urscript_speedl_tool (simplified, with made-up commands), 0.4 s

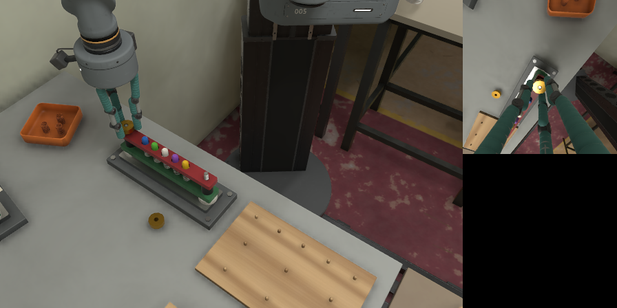R -218 627 597, 0 100 -1, -62 1 79, 29. Base. Camera 737, 0 77 64, 100 0 0

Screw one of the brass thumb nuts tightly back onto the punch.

speedl(in_tool([0.000, 0.001, 0.001, 0.01, 0.01, 0.75]), a=5)
rq_move(214)
set_base([0.000, 0.000, 0.000])
